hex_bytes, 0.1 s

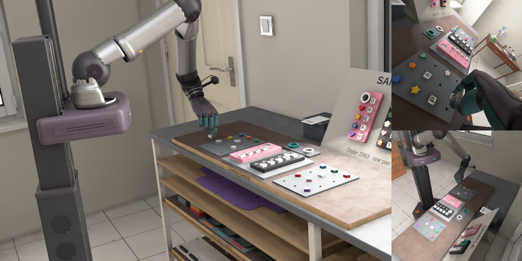R -2 565 1825, 0 100 0, 48 0 -87, 5, tips 15 33 125, 16 61 126, 7 45 62, -10 42 56, -22 41 51. Base. Camera 639, -3 29 96, 99 10 0

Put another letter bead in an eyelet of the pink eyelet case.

87F9057FB800800800FFF800800800800800800800800800800800800800800800800800800
